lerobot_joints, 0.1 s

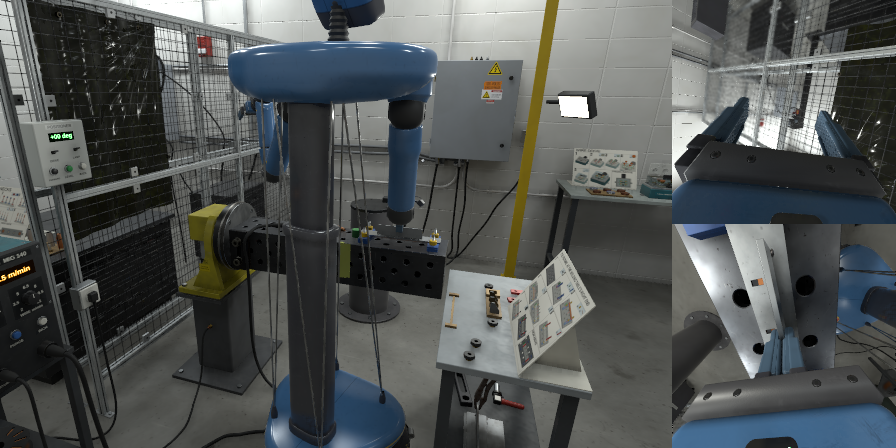R joints -22 11 95 0 -106 -82, 472 -55 212, 0 0 -100, -97 -24 0, 6. L joints 60 35 135 1 -105 0, 347 676 669, 46 78 -42, -86 50 0, 94. Torso joints 769. Base. Camera -1107 -709 791, 81 50 -31, 53 -85 1
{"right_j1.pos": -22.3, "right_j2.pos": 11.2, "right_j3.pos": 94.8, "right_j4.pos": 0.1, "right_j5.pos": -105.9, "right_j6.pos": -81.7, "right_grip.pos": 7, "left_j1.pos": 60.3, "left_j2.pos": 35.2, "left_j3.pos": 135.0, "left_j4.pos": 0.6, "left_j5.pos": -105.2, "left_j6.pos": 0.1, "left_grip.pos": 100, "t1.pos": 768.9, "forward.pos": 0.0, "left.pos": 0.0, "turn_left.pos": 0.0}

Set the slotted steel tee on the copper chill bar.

{"right_j1.pos": -22.2, "right_j2.pos": 11.4, "right_j3.pos": 94.5, "right_j4.pos": 0.1, "right_j5.pos": -105.9, "right_j6.pos": -81.8, "right_grip.pos": 18, "left_j1.pos": 60.3, "left_j2.pos": 35.1, "left_j3.pos": 135.0, "left_j4.pos": 0.6, "left_j5.pos": -105.1, "left_j6.pos": 0.0, "left_grip.pos": 100, "t1.pos": 769.2, "forward.pos": 0.0, "left.pos": 0.0, "turn_left.pos": 0.0}
